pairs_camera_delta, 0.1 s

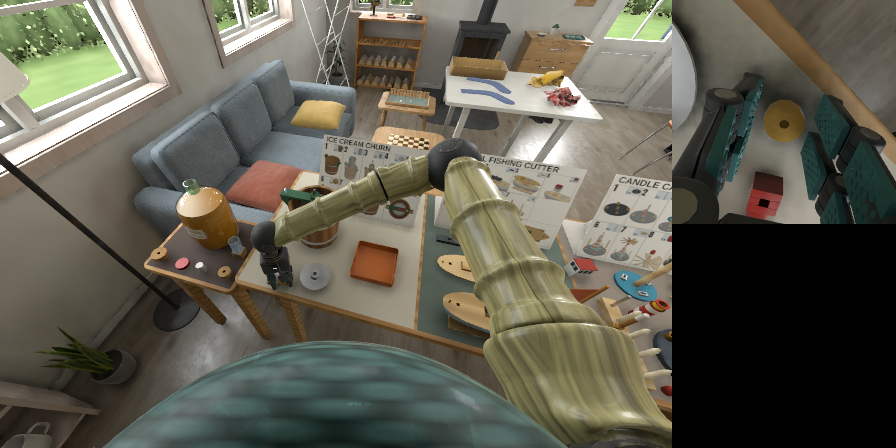R -183 187 841, 0 66 75, -98 15 -13, 40. Base. Head 1 49. Camera 1539, 0 -66 -75

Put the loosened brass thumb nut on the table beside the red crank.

position x=+0 y=+0 z=+0 rotation rx=-0.1 ry=+0.0 rz=+0.0 grip=+5 | base forward=+0 left=+0 turn_left=+0.0
